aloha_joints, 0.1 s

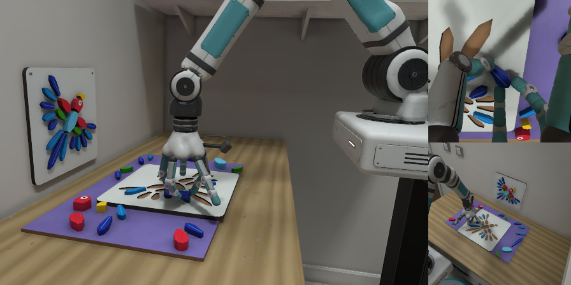R joints -13 34 113 1 33 -23, 529 109 56, 0 0 -100, 82 58 0, 33, tips 0 -25 146, 109 -35 132, 15 20 147, -14 20 147, -106 -34 135. Torso joints 689. Base. Camera 335 817 350, 17 -96 -23, -98 -18 5
[-0.225, 0.590, 1.980, 0.009, 0.573, -0.400, 0.21, 0.000, -0.025, 0.146, 0.109, -0.035, 0.132, 0.015, 0.020, 0.147, -0.014, 0.020, 0.147, -0.106, -0.034, 0.135, 0.689, 0.000, 0.000, 0.000]

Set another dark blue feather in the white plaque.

[-0.176, 0.578, 2.004, 0.004, 0.565, -0.846, 0.19, 0.000, -0.023, 0.146, 0.109, -0.035, 0.133, 0.013, 0.019, 0.146, -0.013, 0.019, 0.147, -0.110, -0.036, 0.131, 0.689, 0.000, 0.000, 0.000]
